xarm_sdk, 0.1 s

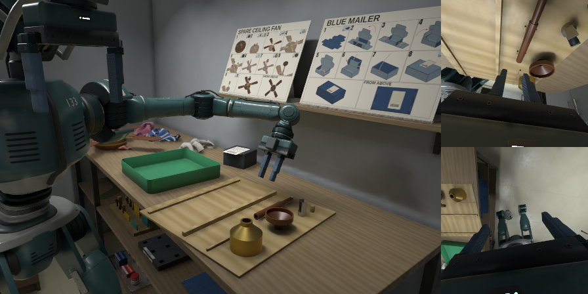R 406 -100 423, 0 0 -100, 0 -100 0, 110. L 443 487 130, -11 -48 -87, 97 -22 0, 32. Base. Camera 821 -377 477, -52 81 -26, 84 54 1
right.set_servo_cartesian([406.1, -99.9, 422.7, -179.9, 0.1, -0.1])
right.set_gripper_position(850)
left.set_servo_cartesian([443.2, 486.8, 129.8, -179.8, 29.8, 77.1])
left.set_gripper_position(249)
base.move(0.0, 0.0, 0.0)

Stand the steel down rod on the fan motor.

right.set_servo_cartesian([404.7, -99.5, 423.3, -180.0, 0.0, -0.1])
left.set_servo_cartesian([441.8, 487.5, 130.0, -180.1, 29.8, 77.1])
base.move(7.0, -0.6, -1.5)
